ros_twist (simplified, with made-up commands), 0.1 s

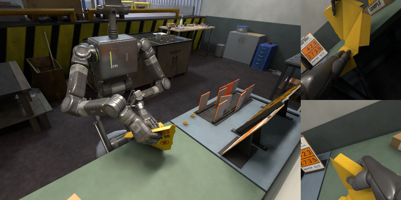R 646 -145 997, 12 78 -62, 93 -30 -20, 0, tips 15 38 124, 21 52 126, 4 50 123, -13 45 120, -27 50 109. L 402 -27 773, 33 -4 -94, -94 12 -33, 32, tips 55 -104 74, 27 -145 94, 4 -156 98, -18 -146 95, -40 -122 85. Base. Camera 1018 -504 1487, -66 54 -53, 62 79 3

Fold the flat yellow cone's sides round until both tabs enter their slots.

right_twist: {linear: {x: -0.061, y: 0.121, z: 0.033}, angular: {x: -0.68, y: -0.49, z: 0.49}}
right_gripper: {position: 0.000}
right_thumb: {thumb_x: 0.000, thumb_y: 0.000, thumb_z: 0.000}
right_index: {index_x: 0.000, index_y: 0.000, index_z: 0.000}
right_middle: {middle_x: 0.000, middle_y: 0.000, middle_z: 0.000}
right_ring: {ring_x: 0.000, ring_y: 0.000, ring_z: 0.000}
right_little: {little_x: 0.000, little_y: 0.000, little_z: 0.000}
left_twist: {linear: {x: 0.000, y: 0.000, z: 0.000}, angular: {x: 0.00, y: 0.00, z: 0.00}}
left_gripper: {position: 0.016}
left_thumb: {thumb_x: 0.000, thumb_y: 0.000, thumb_z: 0.000}
left_index: {index_x: 0.000, index_y: 0.000, index_z: 0.000}
left_middle: {middle_x: 0.000, middle_y: 0.008, middle_z: 0.009}
left_ring: {ring_x: 0.000, ring_y: 0.000, ring_z: 0.000}
left_little: {little_x: 0.000, little_y: -0.011, little_z: -0.006}
cmd_vel: {linear: {x: 0.000, y: 0.000}, angular: {z: 0.00}}
